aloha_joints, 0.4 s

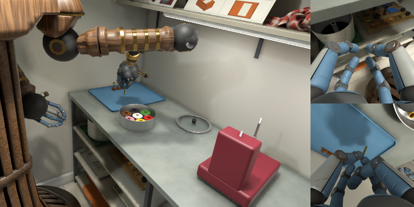R joints 59 99 -106 124 84 -52 -77, 614 -195 965, 21 27 -94, -80 60 -1, 0, tips 0 -11 179, -26 0 121, 0 8 177, -40 0 179. L joints 81 -57 -16 134 40 -108 19, 350 66 763, 57 -66 -49, -32 -73 60, 29, tips 0 25 178, 24 0 178, 0 -24 178, -24 0 178. Torso joints 323. Base. Camera -539 -890 1495, 84 35 -42, 43 -89 12
[1.414, -1.003, -0.286, 2.340, 0.694, -1.879, 0.324, 0.15, 0.000, 0.025, 0.178, 0.024, 0.000, 0.178, 0.000, -0.024, 0.178, -0.024, 0.000, 0.178, 1.038, 1.731, -1.843, 2.168, 1.459, -0.911, -1.344, 0.00, 0.000, -0.011, 0.179, -0.026, 0.000, 0.121, 0.000, 0.008, 0.177, -0.040, 0.000, 0.179, 0.323, 0.000, 0.000, 0.000]

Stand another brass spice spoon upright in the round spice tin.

[1.415, -1.003, -0.287, 2.342, 0.693, -1.879, 0.326, 0.15, 0.000, 0.025, 0.179, 0.024, 0.000, 0.179, 0.000, -0.024, 0.179, -0.025, 0.000, 0.179, 1.242, 1.726, -1.843, 2.236, 1.646, -0.928, -1.911, 0.00, 0.000, 0.000, 0.173, -0.026, 0.000, 0.121, -0.001, -0.005, 0.170, -0.039, 0.000, 0.179, 0.322, 0.000, 0.000, 0.000]
